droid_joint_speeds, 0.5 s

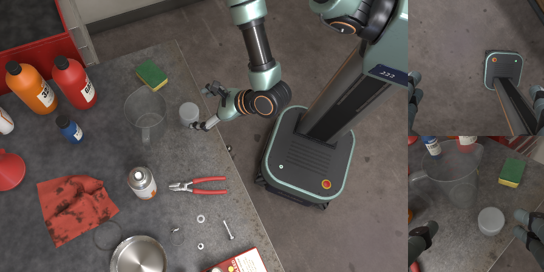R joints -22 125 135 -111 85 60, 362 -497 164, 4 -69 -73, -100 -2 -3, 92, tips 0 -55 145, 12 54 146, -12 54 146. L joints 18 141 130 -38 76 -66, 314 326 336, 0 0 -100, 0 -100 0, 126, tips 0 75 145, 12 -74 147, -12 -74 147. Torso joints 706. Camera 741 -376 1011, -34 -9 -94, -37 93 4

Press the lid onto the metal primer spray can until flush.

[-0.43, 0.16, -0.13, 0.03, -0.15, 0.37, 0.27, 0.000, 0.000, 0.000, 0.000, 0.000, 0.000, 0.000, 0.000, 0.000, 0.00, 0.00, 0.00, 0.00, 0.00, 0.00, 0.00, 0.000, 0.000, 0.000, 0.000, 0.000, 0.000, 0.000, 0.000, 0.000, 0.000]
